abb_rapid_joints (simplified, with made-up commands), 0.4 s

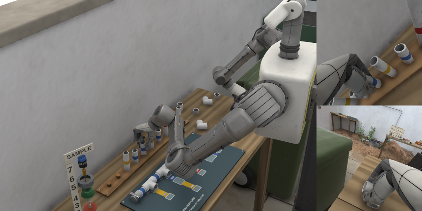R joints 40 73 -85 89 87 -84 -141, 362 -622 30, -5 -31 -95, -99 14 0, 18, tips 14 24 134, 17 69 135, 7 47 79, -11 44 70. L joints 40 12 -62 79 2 -76 58, 662 1 63, 3 21 -98, -99 14 0, 12, tips 15 -29 134, 17 -66 135, 7 -47 76, -11 -44 68. Torso joints 923. Base. Camera -135 1336 1245, 40 -75 -52, -89 -45 -4
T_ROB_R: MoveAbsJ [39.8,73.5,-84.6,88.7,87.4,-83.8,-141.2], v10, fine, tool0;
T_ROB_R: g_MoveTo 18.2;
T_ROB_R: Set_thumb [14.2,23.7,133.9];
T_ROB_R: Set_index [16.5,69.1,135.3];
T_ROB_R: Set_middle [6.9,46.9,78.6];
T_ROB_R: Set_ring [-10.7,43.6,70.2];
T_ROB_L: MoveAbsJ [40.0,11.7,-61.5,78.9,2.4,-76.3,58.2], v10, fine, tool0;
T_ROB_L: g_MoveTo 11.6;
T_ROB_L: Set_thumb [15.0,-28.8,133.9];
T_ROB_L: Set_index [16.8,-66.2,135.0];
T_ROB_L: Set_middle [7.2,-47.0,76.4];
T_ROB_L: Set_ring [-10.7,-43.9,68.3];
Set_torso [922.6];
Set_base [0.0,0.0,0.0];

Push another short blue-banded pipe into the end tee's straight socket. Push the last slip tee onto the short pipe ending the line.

T_ROB_R: MoveAbsJ [42.9,77.0,-82.0,96.0,93.1,-88.0,-133.2], v150, fine, tool0;
T_ROB_R: g_MoveTo 2.5;
T_ROB_R: Set_thumb [15.2,39.8,130.9];
T_ROB_R: Set_index [18.0,54.6,131.3];
T_ROB_R: Set_middle [6.9,47.0,73.0];
T_ROB_R: Set_ring [-10.7,43.6,65.9];
T_ROB_L: MoveAbsJ [38.3,14.4,-59.8,91.4,3.8,-83.5,58.6], v150, fine, tool0;
T_ROB_L: g_MoveTo 0.0;
T_ROB_L: Set_thumb [15.8,-42.8,131.0];
T_ROB_L: Set_index [18.8,-53.8,130.8];
T_ROB_L: Set_middle [7.3,-47.2,71.4];
T_ROB_L: Set_ring [-10.7,-44.9,63.1];
Set_torso [921.6];
